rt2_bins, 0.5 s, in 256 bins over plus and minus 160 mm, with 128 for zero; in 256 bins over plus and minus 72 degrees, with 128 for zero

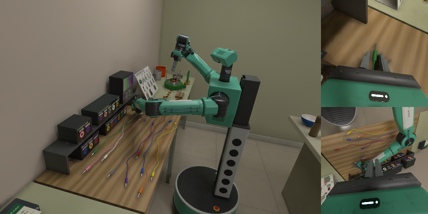R 410 91 453, 15 34 -93, 0 94 35, 5. L 696 -42 16, 21 -68 -70, -95 -30 0, 28. Base. Camera 173 1435 785, 20 -89 -42, -96 -25 8

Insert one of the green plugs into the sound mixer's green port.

0 128 128 128 128 128 128 237 128 128 128 128 128 128 255 128 128 128
